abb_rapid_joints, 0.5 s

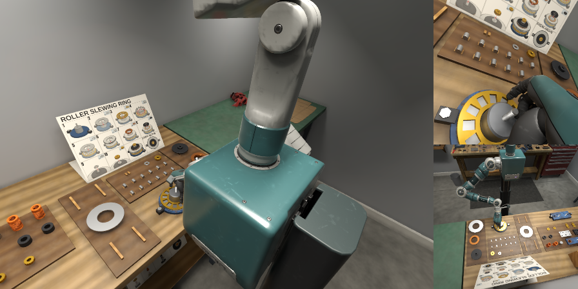R joints 30 55 -70 129 8 -77 92, 414 -136 52, 5 11 -99, 97 -25 2, 56, tips 15 -2 124, 15 95 126, 6 44 74, -10 40 65, -22 39 59. Torso joints 818. Base. Camera -78 294 757, 49 -66 -57, -75 -65 11
MoveAbsJ [30.1,55.4,-69.8,128.7,7.7,-77.1,92.0], vmax, fine, tool0;
g_MoveTo 56.1;
Set_thumb [15.0,-1.9,124.4];
Set_index [14.9,94.8,125.5];
Set_middle [6.3,43.6,74.0];
Set_ring [-9.9,39.7,65.3];
Set_little [-21.6,39.2,59.3];
Set_torso [818.1];
Set_base [0.0,0.0,0.0];

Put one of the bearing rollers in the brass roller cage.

MoveAbsJ [33.7,56.7,-66.0,134.9,14.4,-83.4,89.6], vmax, fine, tool0;
Set_thumb [15.0,-2.3,124.3];
Set_index [14.9,95.0,125.5];
Set_middle [6.3,43.8,73.5];
Set_ring [-9.9,40.2,65.7];
Set_little [-21.2,39.2,59.1];
